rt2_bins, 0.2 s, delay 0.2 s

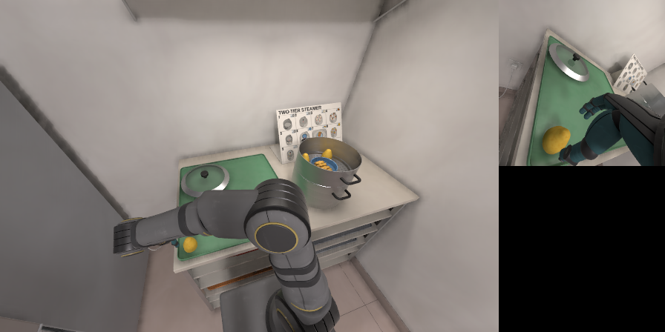R 341 266 90, 0 0 -100, 77 -64 0, 62, tips 12 2 105, 18 77 105, 3 76 105. Base. Camera 21 136 618, 73 -21 -65, -27 -96 0

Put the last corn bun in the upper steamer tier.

0 128 128 112 129 129 128 59 128 128 128 128 128 128 128 128 128 128 128 128
